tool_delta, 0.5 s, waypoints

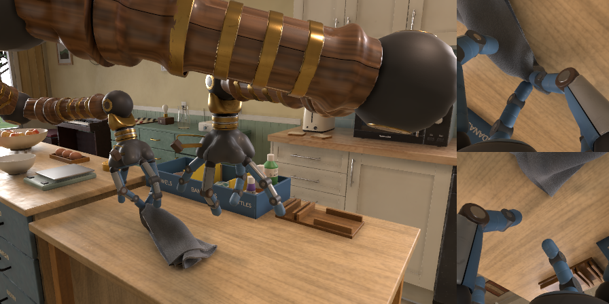R -7 294 734, 0 100 0, 55 0 83, 50, tips 0 -35 179, 138 0 162, 0 34 179, -139 0 161. L -241 348 876, 24 95 -19, -71 4 -70, 2, tips 0 6 176, 75 0 179, 0 -15 177, -139 0 161. Base. Camera 437, 0 23 97, 100 0 0

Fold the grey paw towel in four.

R507490502500500458501i501500500m500500500r500500501 L500500497501506498498t500489493i500500500m500511494r500500500 B500500500
